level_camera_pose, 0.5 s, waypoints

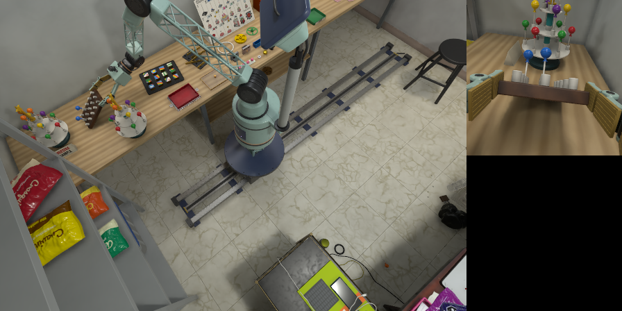R -909 1229 995, -75 35 -56, -60 1 80, 131. Base. Camera 2131, -5 91 42, 100 5 0
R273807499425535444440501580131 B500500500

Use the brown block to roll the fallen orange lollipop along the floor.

R266776496425537444440501580115
